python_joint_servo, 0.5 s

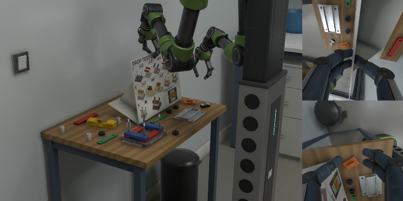R joints 43 -18 118 26 -69 138, 347 -406 137, 0 1 -100, -100 6 0, 38, tips 0 -28 145, 12 27 146, -12 27 146. L joints -38 18 105 -7 -89 -138, 476 -130 292, -17 -29 -94, 99 -3 -17, 0, tips 0 8 145, 12 -6 146, -12 -5 146. Torso joints 816. Base. Camera -677 1771 848, 49 -80 -34, -85 -52 0
right.servo_j([0.749, -0.309, 2.053, 0.455, -1.206, 2.411])
right.gripper.move(0.038)
right.move_thumb(0.000, -0.028, 0.145)
right.move_index(0.012, 0.027, 0.146)
right.move_middle(-0.012, 0.027, 0.146)
left.servo_j([-0.663, 0.310, 1.831, -0.118, -1.556, -2.408])
left.gripper.move(0.000)
left.move_thumb(0.000, 0.008, 0.145)
left.move_index(0.012, -0.006, 0.146)
left.move_middle(-0.012, -0.005, 0.146)
torso.move(0.816)
base.move(0.000, 0.000, 0.000)

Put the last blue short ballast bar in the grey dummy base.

right.gripper.move(0.037)
right.move_thumb(0.000, -0.027, 0.145)
right.move_index(0.012, 0.026, 0.146)
right.move_middle(-0.012, 0.026, 0.146)
left.servo_j([-0.548, 0.504, 1.485, 0.037, -1.565, -2.457])
left.move_thumb(0.000, -0.019, 0.129)
left.move_index(0.012, 0.018, 0.132)
left.move_middle(-0.012, 0.018, 0.131)
